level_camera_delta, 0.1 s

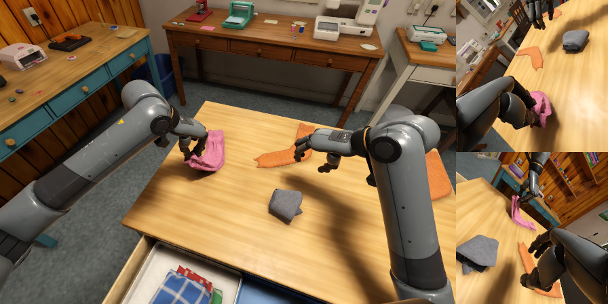R 222 445 354, -3 98 19, -80 -14 58, 45, tips 17 16 123, 26 78 124, 6 77 125, -13 40 66. L -101 468 403, -11 99 -4, -85 -11 -51, 0, tips 16 -35 124, 24 -51 125, 6 -51 126, -14 -43 57. Base. Head -7 49. Camera 679, 0 75 66, 100 0 0

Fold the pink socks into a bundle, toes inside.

R500500500500500500501t500500500i500500501m500500500r500500500 L495499471497496503500t504472488i499513495m500515491r500500500 B500500500
